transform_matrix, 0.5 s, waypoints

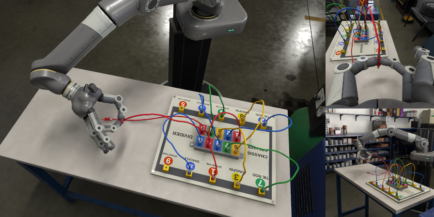R 535 -451 207, 49 71 -50, 82 -57 0, 4, tips 0 -17 158, 30 98 175, 0 10 161, -30 98 174. Base. Camera 986 -405 919, -55 12 -83, 22 98 0
matrix: 0.289 0.823 0.489 0.535 0.414 -0.568 0.712 -0.451 0.864 -0.003 -0.504 0.207; gripper: 0.004; thumb: 0.000 -0.017 0.158; index: 0.030 0.098 0.175; middle: 0.000 0.010 0.161; ring: -0.030 0.098 0.174
base: 0.000 0.000 0.000

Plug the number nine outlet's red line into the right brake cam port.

matrix: 0.170 0.815 0.554 0.608 0.240 -0.579 0.779 -0.411 0.956 0.000 -0.294 0.149; gripper: 0.000; thumb: 0.000 -0.001 0.148; index: 0.030 0.095 0.176; middle: 0.000 -0.016 0.142; ring: -0.030 0.095 0.176
